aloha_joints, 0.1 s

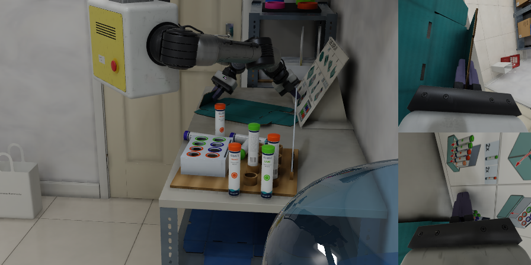R joints 81 -10 -114 39 56 -55 9, 739 41 911, 66 -15 -73, 64 -41 65, 0. L joints 77 36 -102 76 113 -103 -107, 472 249 893, -71 0 -71, -38 84 38, 3. Torso joints 361. Base. Camera -741 -1607 1528, 49 80 -34, 85 -52 0
[1.341, 0.626, -1.786, 1.325, 1.977, -1.794, -1.876, 0.03, 1.411, -0.173, -1.994, 0.672, 0.980, -0.957, 0.149, 0.00, 0.361, 0.000, 0.000, 0.000]

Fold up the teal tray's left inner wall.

[1.338, 0.643, -1.788, 1.353, 1.980, -1.779, -1.824, 0.00, 1.404, -0.169, -1.997, 0.654, 0.977, -0.945, 0.140, 0.05, 0.361, 0.000, 0.000, 0.000]
